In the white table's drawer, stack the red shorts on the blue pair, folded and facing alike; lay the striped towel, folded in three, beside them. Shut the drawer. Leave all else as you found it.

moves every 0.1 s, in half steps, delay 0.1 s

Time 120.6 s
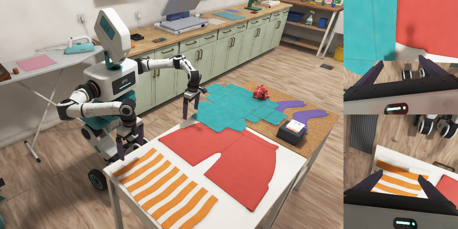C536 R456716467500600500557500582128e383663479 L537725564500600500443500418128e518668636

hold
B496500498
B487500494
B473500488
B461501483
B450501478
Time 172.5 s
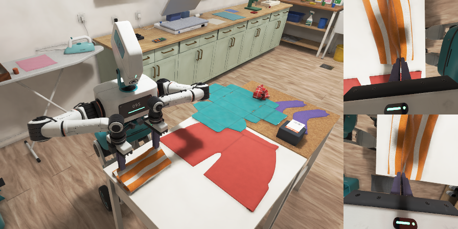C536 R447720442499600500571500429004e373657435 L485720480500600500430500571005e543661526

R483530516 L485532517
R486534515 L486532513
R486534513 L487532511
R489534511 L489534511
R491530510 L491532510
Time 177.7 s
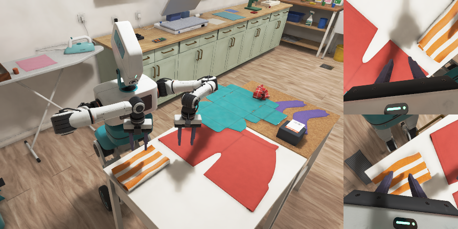C536 R467715471500600500599500511054e400648437 L526714480500600500401500490054e557661547

R577510544500466500500e588502520 L554508440501466498500e483502464
R577512544501466498500e584506526 L554512434499466498500
R575516544501466498500e579510528 L552516432498468499500
R571518543501468498500 L550520431498468499500
R566520539501470498500 L548524432499470498500
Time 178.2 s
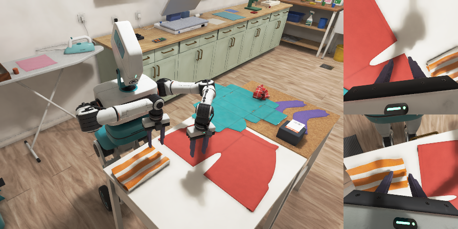C536 R487718483499600500591501542054e424649443 L540717464499600501409500459054e552663536

R558520537501470498500 L544526438499470498500
R549522532501470498500 L538528446499472498500
R540524528501472498500 L533530455499474498500
R529528523501480498500 L526532466499478498500
R522536519501486498500 L520536474496482499500
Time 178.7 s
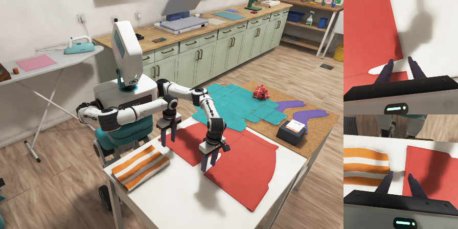C536 R503724492499600500575500566054e440655450 L552724449500600501424501435054e541668521

R516548517 L514548481
R511556511 L512554487
R505538505 L507538491501500498500
hold
R499500502
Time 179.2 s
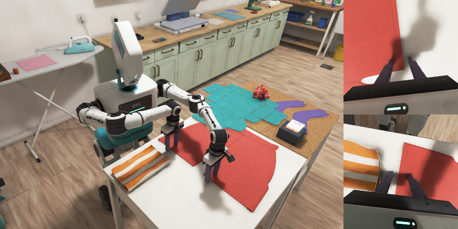C536 R507735496500600501571500571054e446661452 L556735444500600500429500429054e538675517

R500500500
hold
hold
R500500500 L500500500
R500504500 L500504500
L500506500
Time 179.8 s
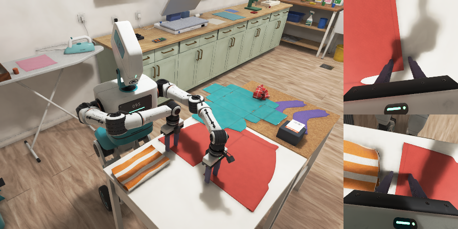C536 R506735496500600501571500571054e446661452 L556735444501600500429501429054e538675517

R500504500 L500508500
R500504500 L500506500
R500504500 L500506500
R500504500
hold
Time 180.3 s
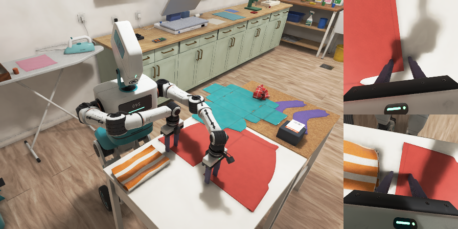C536 R506736496500600501571500571054e446661452 L556736444501600500429501429054e538675517

R500504500499500502492 L500506500499500502492
hold
hold
hold
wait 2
R499504498500500500490 L498506499500500500491
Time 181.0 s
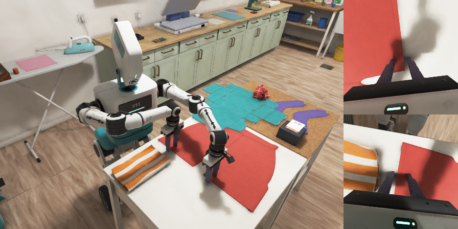C536 R507736496500600501571500570046e446661452 L556736444501600500429500429046e538675517

hold
hold
hold
R499504498498500501490 L499506498499500502491
hold
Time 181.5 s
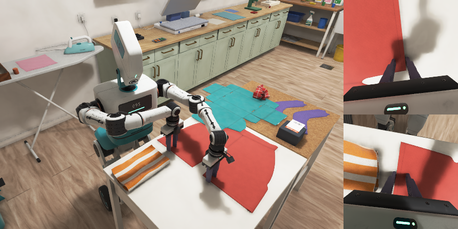C536 R507736496501600501571499571036e446661452 L556736444501600500429501429037e538675517

L497506497499502502497
hold
R499506498499500502490 L498508499499500502490
L498506499499500502490
hold
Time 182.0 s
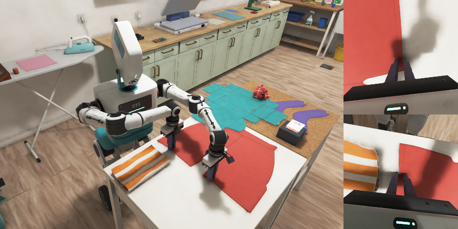C536 R507736496501600500571499570018e446661452 L556736444501600500429500429017e538675517

L500508500
R499506498499500502491 L500508500500500500493
hold
R499508498
hold
R499506498499500502495 L498508499501500502495
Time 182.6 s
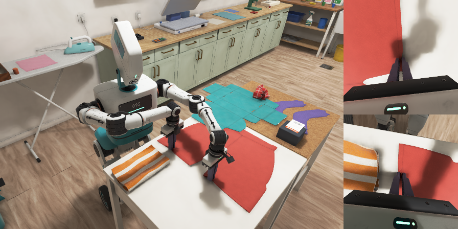C536 R507736496500600501571499571009e446661452 L556736444501600500429500429010e539675517

L500508500501500502495
R499508498 L498508499
L498508499500500500500
hold
hold
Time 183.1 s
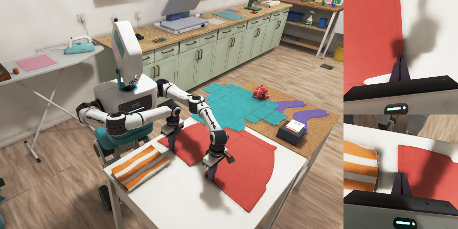C536 R507736496500600501571499571002e446662452 L556736444500600500429500429002e538675517

hold
L498510499
hold
L498508499
hold
hold
hold
L498510499
hold
hold
L498508499
hold
hold
L498510499
hold
L498508499
hold
hold
L498510499
hold
hold
L498508499
hold
hold
L498510499
hold
hold
L498508499
hold
hold
L498510499
hold
hold
L498508499
hold
L498510499
hold
hold
L498508499
hold
hold
L498510499
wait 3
L498508499
hold
hold
L498510499
hold
hold
R499494498 L496500499
R499482498 L494490500500500500500
R500472500 L490482499498500499500
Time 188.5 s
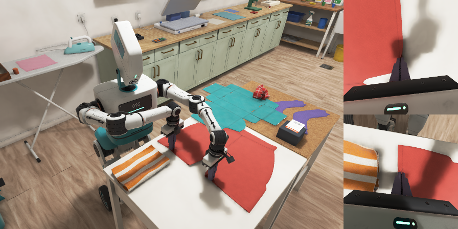C536 R507736496500600501571500571002e446661452 L556736444501600500429500429002e539675517

R499468502498500499500 L490478499
R498468501 L490480499498500499500
R498470501 L488486497499502498500
R498470501 L487490496497500497500
R497470503 L483494493
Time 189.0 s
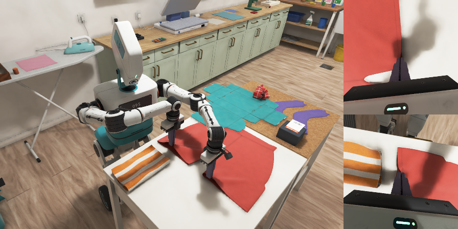C536 R506728496500600500571500571002e445657453 L553731444502600498429500430002e540673519

R497474503 L481496493497500497500
R496478501 L478496490
R492480498 L477496487497500497500
R485482494 L473496484497500497500
R476482489 L471496484497500497500
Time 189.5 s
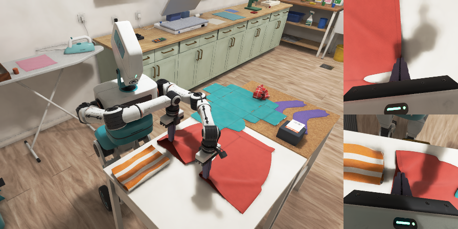C536 R505721497500600500571500571002e444654454 L548730442505600496429500429002e540672519

R471482486 L469498483496500499500
R466486482 L471498484496500499500
R464488480 L473500484497500497500
R465490478499500502500 L476500483497500497500
R467494478 L478500483497500497500
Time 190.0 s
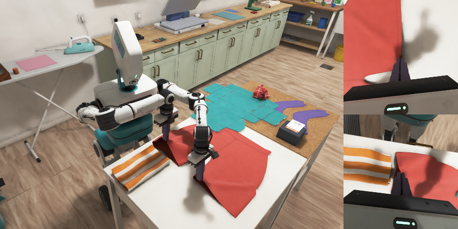C536 R497717493500600500571500571002e436652448 L540729437507599492429500429002e537671517

R469498479e467494483 L480500484497500497500e488492490
R472500482 L477500485497500497500
R474500482 L479498486497500497500
R476502483 L482500484497500497500
R478502483 L483500485497500497500
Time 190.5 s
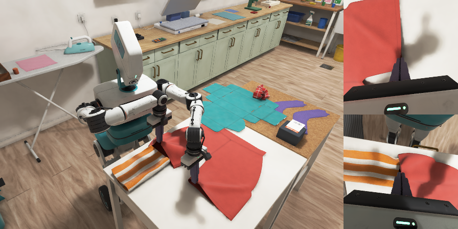C536 R489716487500600499571501571002e428652444 L534729433510599490429500429002e534670515

R478504483 L485500487497500497500
R480504484 L485500487
R482506484 L485500487499500498500
hold
L499500498
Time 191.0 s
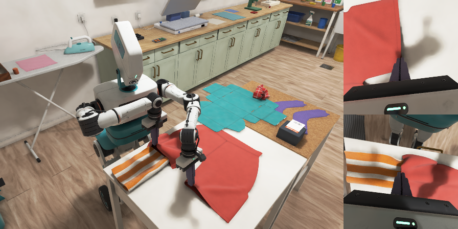C536 R483717483500600500571501571002e422653440 L529729429513598487429500429002e530670512

R500500500
R498500499
hold
hold
R493500496 L497500497
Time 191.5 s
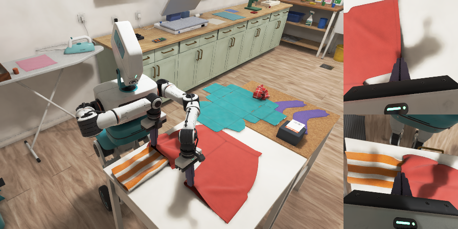C536 R483717483499600499571501571002e422653440 L529729429513598487429500429002e530670512

R486502492 L491500493498500499500
R480504490 L488502492
R480504490 L488502492
R480506490 L488502492499502498500
R480508490500500500500 L488504492
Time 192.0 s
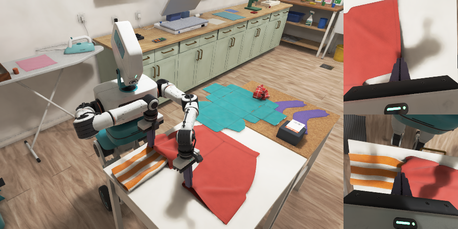C536 R479718481500600499571501571002e418654438 L527729427513598486429500429002e528670511

R480510490 L488504492498500499500
R482512491 L488506492498500499500
R486514492 L488506492
R486516492 L490508493
R488518492e483502493 L491508493498500499500
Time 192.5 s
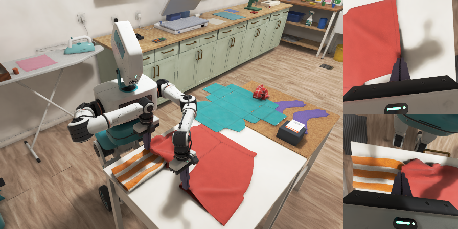C536 R474721478500600500571501571002e413656435 L524731425514598485429500430002e526671510

R490520493 L491510493
R490520493 L491510493499500498500
R491524495 L491510493
R493522496 L493510496
R495518496501500498520 L495510496500500500520
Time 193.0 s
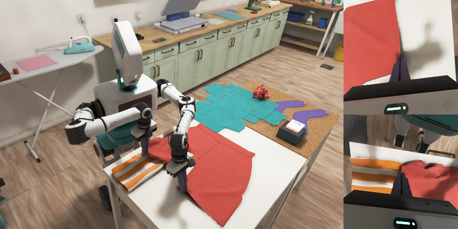C536 R471727477500600500571501571002e410658434 L521734424516597484429500430002e525673509

R497512497
hold
hold
hold
hold
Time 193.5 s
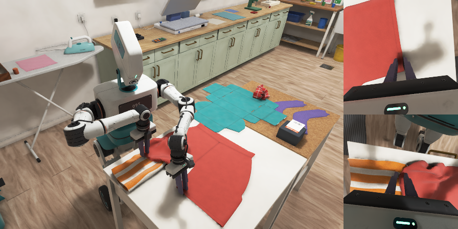C536 R471729476500600500571500571022e409660433 L521735424516597484428500430022e524673508

R500498500500500500514 L500500500500498500514
R499498498 L499500498
R497498495500500500504 L495498496500500500504
R492498492 L490498491
R487498488 L487498486
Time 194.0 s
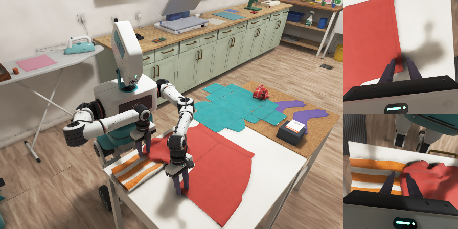C536 R470729476500600500571500571040e409660433 L520734423516597484429500430040e523673508

R482496483 L482498483
R479496478 L479494480
R477490477 L479490478
R479486480 L484490483
R487490486 L492494492
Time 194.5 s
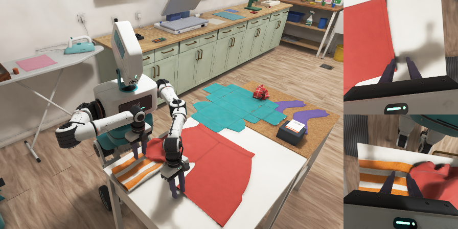C536 R465727470501600500571500571040e401661431 L515733418515598484429500430040e513674503

R495496495
hold
hold
R499472502499500502515 L501472513498500499515
R497444503e497470510 L499446527e546458521
R496444507500502500500e493468510 L501434534500500500500e539452525
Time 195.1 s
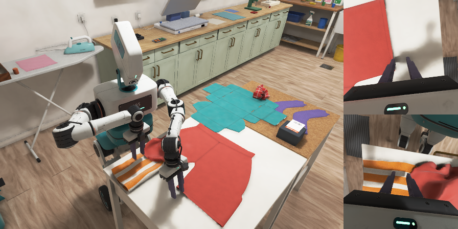C536 R464724469500600500571500571040e399660431 L514730418516597484429500430040e512673504

R494460507500506500500 L499438535
R495478503500514500500 L499450535
R496488505500522500500 L502462536502504501500
R495494505500526500500 L504478538504514501500
R495494505500526500500 L504488538504524501500
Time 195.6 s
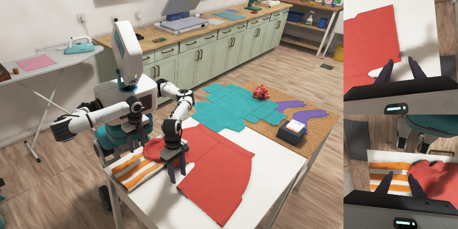C536 R462714471500600500578500563055e397654433 L514715428516597483428500431055e523662510

R496494505500528500500 L505494541504528499500
R496494505502528501500 L507494543504530499500
R494496507502528501500 L507494543506530500500
R494496507500530500500e493484509 L508494544506532500500e536492533
R494494507500530500500 L508494546506532500500
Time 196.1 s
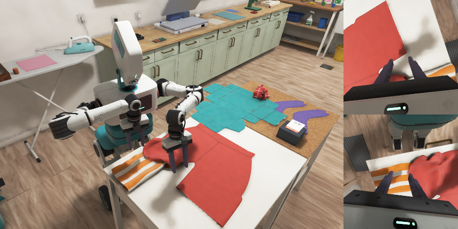C536 R461713472500600500591500541055e396652434 L516713439512598483413503451055e536661519

R496494507500530500500 L509494548506532502500
R494496507500532500500 L509494548506532502500
R494496507500532500500 L511496551506534500500
R496496507500532500500 L511496551504534499500
R496496507500532500500 L513496551504534499500
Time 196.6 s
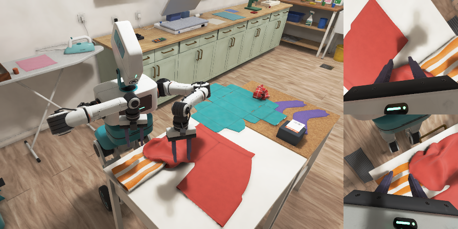C536 R460711474500600500599500512055e395648436 L519711452508598484402505481055e546660529

R496496507500532500500e495484511 L515496552506534500500
R496496507502532501500e493484510 L515496552506534500500e525500538
R496496507502532501500 L516496554506534500500
R496496507500532500500 L516496554506534500500
R496498507500532500500 L518498553506532500500
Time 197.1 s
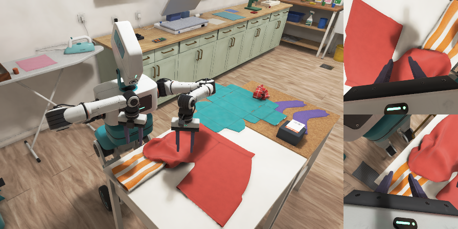C536 R458710476500600501598500481055e393645438 L523710466504599487401505514055e554662540

R496498507500532500500 L518498553506532500500
R496498507500532500500 L519498551506534500500
R498500508500532500500 L521498552507534498500
R498500508500530500500 L521498552504532499500
R498498508500530500500e497484512 L521500552504530499500
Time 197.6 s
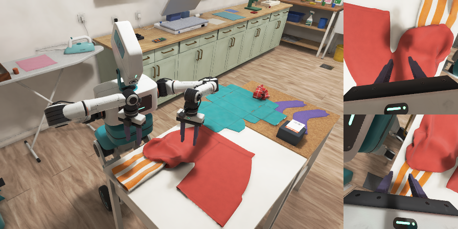C536 R458710478500600500588500452055e392642440 L528710481501600491411505545055e560664551

R498498508500528500500e495484511 L523500550504530499500
R496498505500528500500e497486510 L524498548506530500500e510502540
R498500506500528500500 L524498546506528500500e507492543
R498500506500526500500 L523498544504528499500e504488545
R498500508502526501500 L523500546504528499500e505496543
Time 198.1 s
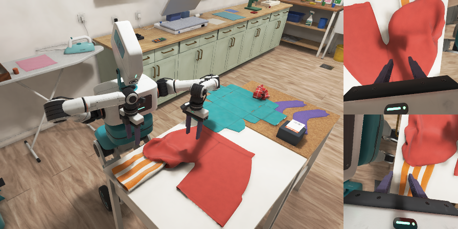C536 R457709480501600500571500430055e391638443 L535709494499600495427503568055e564666563

R498500506502524501500 L523500544504526499500
R498500506500524500500 L524500542504524499500
R498500506500524500500 L524500540504524499500e502502536
R498500506500522500500 L525500538504522499500e499494539
R499500504500518500500 L522500533502520499500e499498533
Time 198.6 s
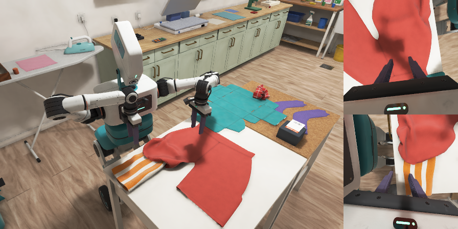C536 R457709482500600501553500415055e391636445 L541709506499600498446501584055e565666574

R499500502500510500500 L513500520502512499500
R500500500500504500500
R500500500
L500500500500500500500
hold
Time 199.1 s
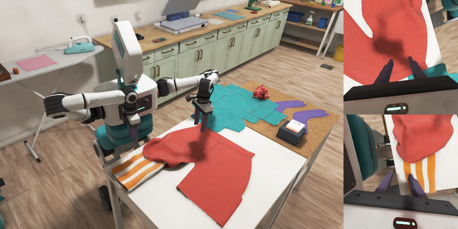C536 R456709482500600501545500411055e391635446 L544709510500600500454500589055e565666578

B499500501
B499500510
B500500525
B500500542
R502500501 L501500502 B500500555
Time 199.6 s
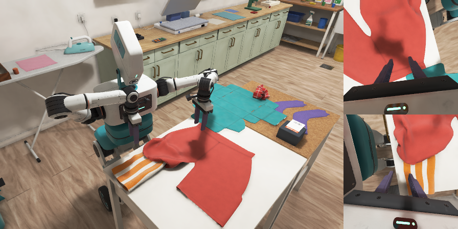C536 R458709483501600501548500412055e394635444 L545709514500600500452500587055e564666583

B500500562
B500500563
B500500558
R500500500 B500500547
B500500532
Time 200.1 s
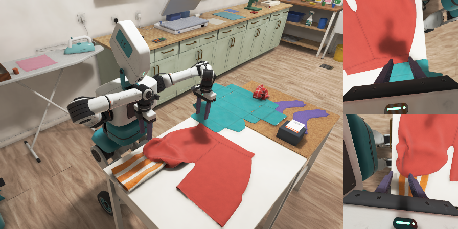C536 R473709490500600501566500425055e419635438 L551709540500600500433500575055e554666611

L501500498 B500500514
R499500498
L499500498
hold
hold
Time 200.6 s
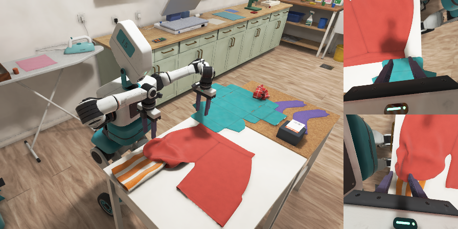C536 R476709492500600501570500429055e425635437 L551709546500600500429500571055e550666618

hold
L495516503
L492534506
L491546510
L492550508
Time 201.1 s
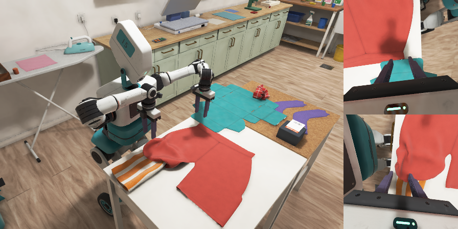C536 R476709492500600501570500429055e425635437 L550714547500600500429500571055e550668619

L492554506
L494556507
L496554505
L498550501
L500546500
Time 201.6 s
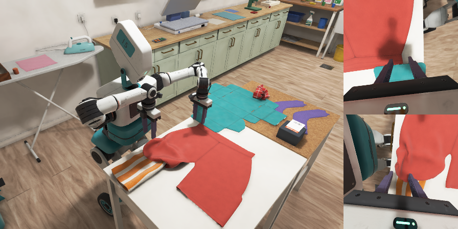C536 R476709492500600501570500429055e425635437 L549729549500600500429500571055e550674623

L500542500e499508504
L500524500
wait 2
L500500500
L500502500
L500504500
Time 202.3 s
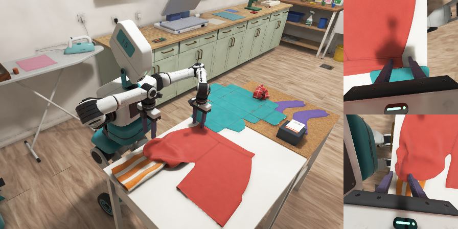C536 R476709492500600501570500429055e425635437 L549736549500600500429500571055e550676624

hold
L500504500
hold
L500504500500500500491
hold
L502504499502500501482
